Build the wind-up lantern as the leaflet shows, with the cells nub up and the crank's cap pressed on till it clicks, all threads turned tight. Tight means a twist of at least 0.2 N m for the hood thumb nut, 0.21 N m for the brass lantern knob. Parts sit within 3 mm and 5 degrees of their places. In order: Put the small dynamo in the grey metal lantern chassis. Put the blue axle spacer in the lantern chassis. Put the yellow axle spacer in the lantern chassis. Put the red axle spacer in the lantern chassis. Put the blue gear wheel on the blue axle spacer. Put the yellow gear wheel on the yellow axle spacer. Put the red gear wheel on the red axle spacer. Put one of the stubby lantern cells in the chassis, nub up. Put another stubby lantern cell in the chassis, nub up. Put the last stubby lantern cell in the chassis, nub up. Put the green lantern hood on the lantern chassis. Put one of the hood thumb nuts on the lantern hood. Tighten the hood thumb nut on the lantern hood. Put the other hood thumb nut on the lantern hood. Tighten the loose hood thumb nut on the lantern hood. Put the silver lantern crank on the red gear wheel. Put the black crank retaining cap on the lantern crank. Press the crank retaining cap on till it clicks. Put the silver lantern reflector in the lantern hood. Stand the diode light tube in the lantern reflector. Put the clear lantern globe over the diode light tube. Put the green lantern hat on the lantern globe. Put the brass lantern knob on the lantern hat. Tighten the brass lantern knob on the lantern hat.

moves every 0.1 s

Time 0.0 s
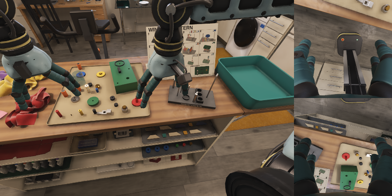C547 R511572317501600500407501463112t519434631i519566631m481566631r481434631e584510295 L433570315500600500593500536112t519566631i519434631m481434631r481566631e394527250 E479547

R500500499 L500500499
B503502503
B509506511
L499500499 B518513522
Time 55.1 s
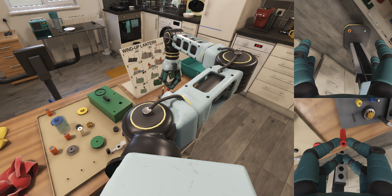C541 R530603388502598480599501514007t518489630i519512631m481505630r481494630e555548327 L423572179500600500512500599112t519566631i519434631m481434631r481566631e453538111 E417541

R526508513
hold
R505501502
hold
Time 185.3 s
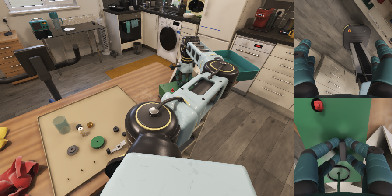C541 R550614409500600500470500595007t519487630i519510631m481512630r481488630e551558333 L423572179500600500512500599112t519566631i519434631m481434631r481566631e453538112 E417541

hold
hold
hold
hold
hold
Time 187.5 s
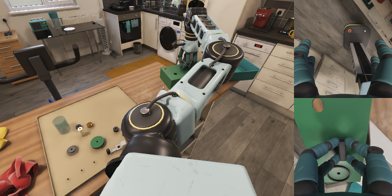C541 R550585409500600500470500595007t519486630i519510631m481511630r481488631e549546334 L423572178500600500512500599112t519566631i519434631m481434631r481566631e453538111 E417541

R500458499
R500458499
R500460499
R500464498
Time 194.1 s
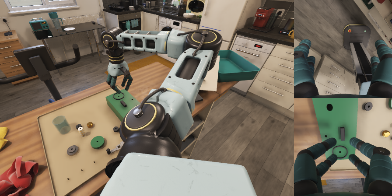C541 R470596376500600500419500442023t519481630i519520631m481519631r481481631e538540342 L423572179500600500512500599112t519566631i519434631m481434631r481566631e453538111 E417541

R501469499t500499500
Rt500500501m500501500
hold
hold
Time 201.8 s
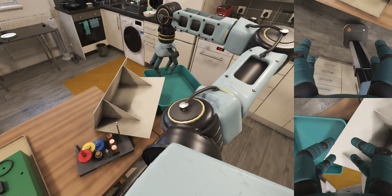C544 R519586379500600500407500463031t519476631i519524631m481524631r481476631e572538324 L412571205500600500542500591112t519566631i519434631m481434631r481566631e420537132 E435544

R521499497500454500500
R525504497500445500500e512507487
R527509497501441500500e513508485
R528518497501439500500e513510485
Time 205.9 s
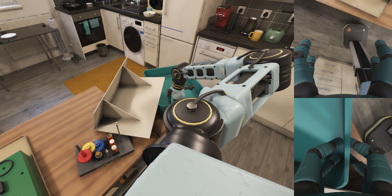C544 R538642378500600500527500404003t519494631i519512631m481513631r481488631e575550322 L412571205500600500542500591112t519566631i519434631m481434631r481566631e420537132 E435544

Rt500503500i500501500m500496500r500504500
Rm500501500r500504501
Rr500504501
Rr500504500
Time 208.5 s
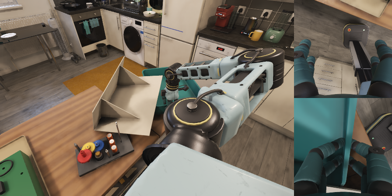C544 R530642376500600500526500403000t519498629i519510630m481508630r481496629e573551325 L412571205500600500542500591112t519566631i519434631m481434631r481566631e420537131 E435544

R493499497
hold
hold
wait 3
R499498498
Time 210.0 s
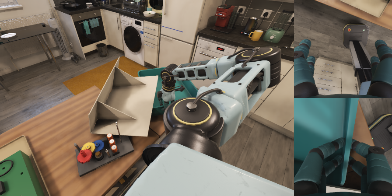C544 R525642374500600500532500405000t519498629i519511630m481507630r481495630e572551326 L412571205500600500542500591112t519566631i519434631m481434631r481566631e420537132 E435544

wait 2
Rt500513493i500478488m500480488r500521487
Rt501500500i500501500m500499500r500500501
Rt500498500i500502500m500502500r500498500
Rt500496500i500504500m500504500r500496500
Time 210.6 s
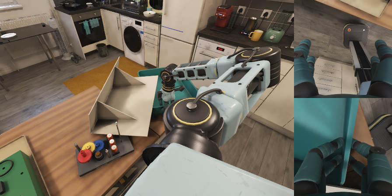C544 R525642374500600500532500405001t519496630i519513630m481510630r481492630e572551326 L412571205500600500542500591112t519566631i519434631m481434631r481566631e420537132 E435544

Rt500487500i500510500m500510500r500490500
Rt500476500i500519500m500519500r500479500
R501499499t500482501i500513501m500513501r500484501
Ri500504500
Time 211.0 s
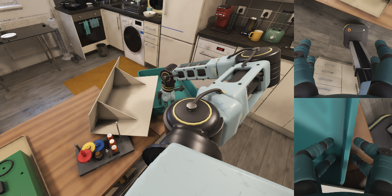C544 R525642374500600500533500406036t519475631i519528631m481524631r481476631e572551326 L412571205500600500542500591112t519566631i519434631m481434631r481566631e420537132 E435544

Ri500499500m500502500
hold
Rm500501500
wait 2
R500486499
R500473498e507498491
R500462497e510497487
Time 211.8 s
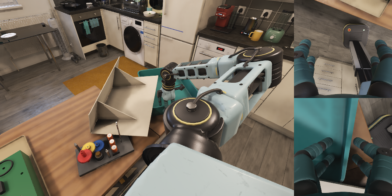C544 R525639374500600500533500405036t519474631i519526631m481526631r481474631e573550325 L412571205500600500542500591112t519566631i519434631m481434631r481566631e420537131 E435544

R499460495e509493487
R500470495e502482494
Re494471501
R500493498e488464506
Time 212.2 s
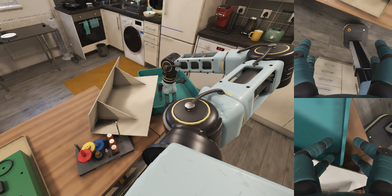C544 R525628373500600500533500405036t519474631i519526631m481526631r481474631e575545322 L412570205500600500542500591112t519566631i519434631m481434631r481566631e420537132 E435544

Re482460509
Re480462509
Re477462509
Re475464508
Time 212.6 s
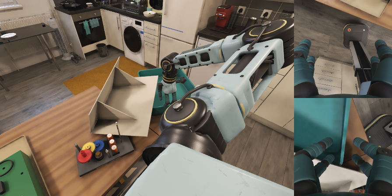C544 R525628373500600500533500406036t519474631i519526631m481526631r481474631e569533325 L412571205500600500542500591112t519566631i519434631m481434631r481566631e420537132 E435544

Re472465508
Re469467508
R501499499e467469508
Re465471507
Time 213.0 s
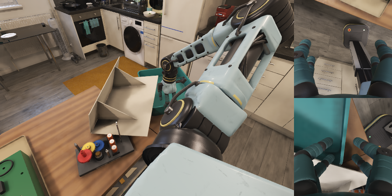C544 R525628373500600500533500406036t519474631i519526631m481526631r481474631e560522328 L412571205500600500542500591112t519566631i519434631m481434631r481566631e420537132 E435544

Re464474507
Re463477506
Re463480506
Rt499501500i500499500m500499500r500501500e464483505
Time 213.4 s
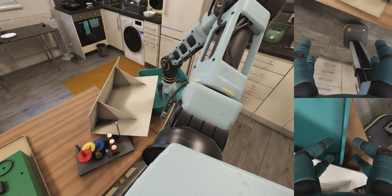C544 R525628373500600500533500406036t519474631i519526631m481526631r481474631e548514330 L412571205500600500542500591112t519566631i519434631m481434631r481566631e420537132 E435544

R500493495502497502500t499503499i500495499m500495499r500506499
R499483488506493505500t500512496i500481494m500481494r500520494
R497478483510487509500t500505499i500493498m500493498r500508498
R498480479513481513500t500512497i500482494m500482494r500518494
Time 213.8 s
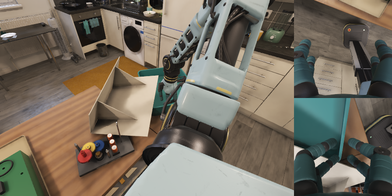C544 R524624370496600505539506408016t519482629i519515628m481514628r481486628e545508325 L412571205500600500542500591112t519566631i519434631m481434631r481566631e420536131 E435544

R498486479514478515500t500495502i500507503m500508503r500492503
R498493479515476516500r500490503
R497497483514479514500
R497500487511483511500
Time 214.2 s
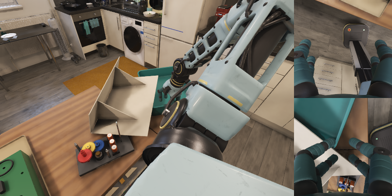C544 R523621366479597516555525421023t519479630i519518630m481519630r481482630e558508314 L412571205500600500542500591112t519566631i519434631m481434631r481566631e420537132 E435544

R498501490509487509500
R497501490506489508500e518509488
R498502491506490507500e500497497
R499502491507489507500e492493502
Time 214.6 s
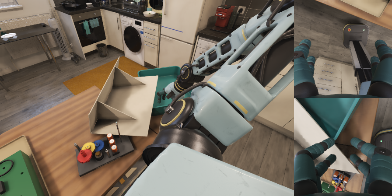C544 R521621362465591521564540434028t519478631i519522631m481522631r481478631e565511309 L412571205500600500542500591112t519566631i519434631m481434631r481566631e420537132 E435544

R501504492510486508500e500499499
R501505491513483510500e515511492
R500507489514480513500e530525485
R499509487516478515500e537536481
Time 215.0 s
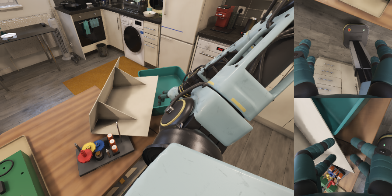C544 R521622359454586524568551448028t519478631i519522631m481522631r481478631e568513308 L412571205500600500542500591112t519566631i519434631m481434631r481566631e420537132 E435544

R498512487516477516500e540545480
R496516487517476516500
R493521489516476515500
R489525490515477514500e522554499
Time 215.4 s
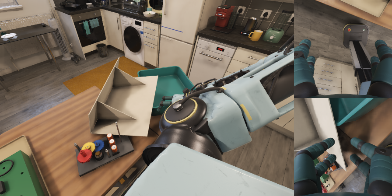C544 R519627356432569524566572480028t519478631i519522631m481522631r481478631e580529302 L412571205500600500542500591112t519566631i519434631m481434631r481566631e419537132 E435544

R485525494511483510500e512543508
R483521497507490506500e504530513
R487513499e500517511
Re500507505
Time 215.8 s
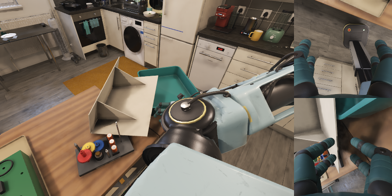C544 R514634354422560519561580497028t519478631i519522631m481522631r481478631e583541304 L412571205500600500542500591112t519566631i519434631m481434631r481566631e420537132 E435544

hold
R500500499
hold
hold
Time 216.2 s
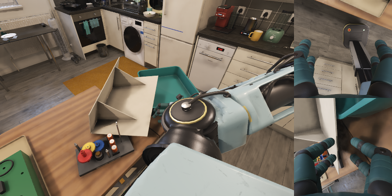C544 R513634354422560520561579497028t519478631i519522631m481522631r481478631e583541305 L412571205500600500542500591112t519566631i519434631m481434631r481566631e420537132 E435544

R494501501
R485503503
R478505504
R474505505
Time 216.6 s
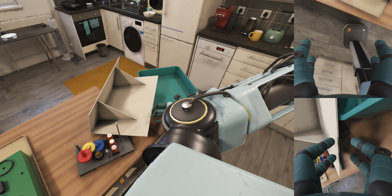C544 R510635355422560519561579497028t519478631i519522631m481522631r481478631e583543307 L412571205500600500542500591112t519566631i519434631m481434631r481566631e420537132 E435544

R475505505
R477504504
R483503503
hold
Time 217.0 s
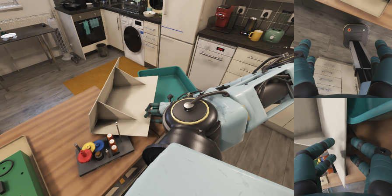C544 R503637356423560519561579497028t519478631i519522631m481522631r481478631e581546311 L412571205500600500542500591112t519566631i519434631m481434631r481566631e420537132 E435544

hold
Ri500499500m500499500
Rt500504500i500496500m500495500r500504500
hold
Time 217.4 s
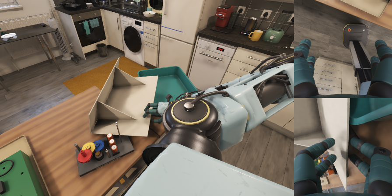C544 R501637357423560519561579497026t519478631i519521631m481521631r481479631e581547312 L412571205500600500542500591112t519566631i519434631m481434631r481566631e420537132 E435544

Ri500496500m500495500r500504500
Rt500504500i500496500m500495500r500504500
Ri500496500m500495500r500504500
Rt500504500i500496500m500495500r500504500
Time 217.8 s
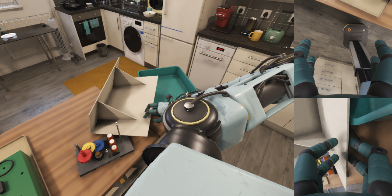C544 R501637357423560520561579497015t519484631i519515631m481514631r481484631e581547312 L412571205500600500542500591112t519566631i519434631m481434631r481566631e420537132 E435544

Rt500504500i500496500m500495500r500504500
Ri500496500m500495500r500504500
Rt500504500i500496500m500495500r500504500
Rt500504500i500496500m500495500r500504500
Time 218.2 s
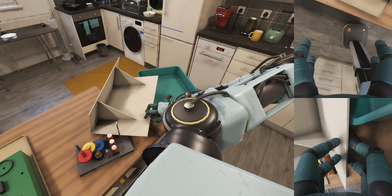C544 R501637357423560520561579497006t519488631i519511631m481509631r481489631e581547312 L412571205500600500542500591112t519566631i519434631m481434631r481566631e420537132 E435544

Ri500496500m500495500r500504500
Rt500504500i500496500m500500499r500504500
Rt500499500i500496500m500500499r500499500
Rt500503498i500494497m500491496r500507497
Rt500511495i500483491m500479490r500518491
Rt500518490i500474483m500470482r500528483
Rt500519490i500473482m500470481r500530481
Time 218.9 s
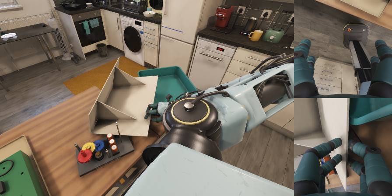C544 R501637357422560520561579497000t519491630i519507630m481506631r481491631e581547312 L412571205500600500542500591112t519566631i519434631m481434631r481566631e420537132 E435544

Ri500473482
Rt500517491r500528482
R501500499m500470480
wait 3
R498490499499500498500
R496480499498500496500
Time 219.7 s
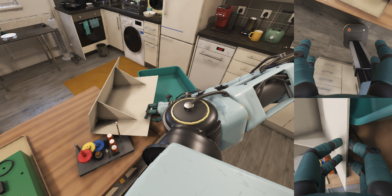C544 R501636357423560519561579497000t519493629i519506630m481506631r481492630e581547312 L412571205500600500542500591112t519566631i519434631m481434631r481566631e420537132 E435544

R492473500497501495500
R490471501496501494500
R487472503495501494500
R486472505494500494500
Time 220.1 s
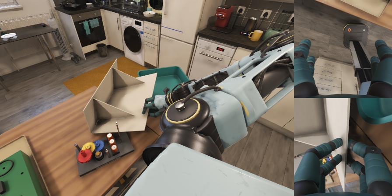C544 R498627357427567516566574493000t519493629i519506630m481505631r481492630e577535315 L412571205500600500542500591112t519566631i519434631m481434631r481566631e420537132 E435544

R485473506494500494500
R484473506495500494500
R483474505496500494500
R482474504497500495500
